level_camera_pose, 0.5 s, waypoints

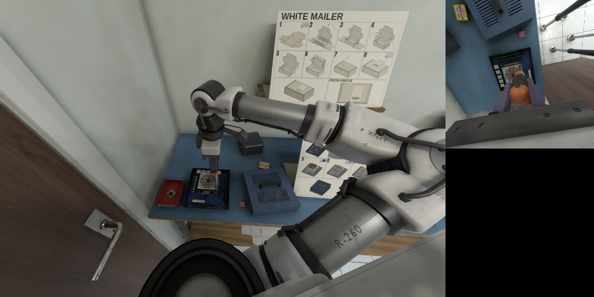R -29 381 317, 1 100 0, -4 0 -100, 31. Base. Head -16 45. Camera 620, 0 71 71, 100 0 0
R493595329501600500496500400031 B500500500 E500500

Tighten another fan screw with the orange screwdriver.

R493594330501600500556500417021
